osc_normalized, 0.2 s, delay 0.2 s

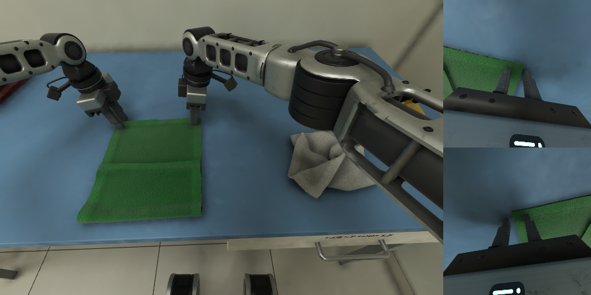R 548 82 817, -2 17 -98, -100 -9 0, 30. L 530 289 817, 2 -18 -98, 100 8 0, 27. Base. Head 0 52. Camera 115 0 1222, 62 0 -79, 0 -100 0

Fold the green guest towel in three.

[-0.017, -0.002, 0.000, 0.000, 0.000, 0.000, 0.76, -0.013, -0.002, 0.000, 0.000, 0.000, 0.000, 0.76, 0.000, 0.000, 0.000, 0.000, 0.000]
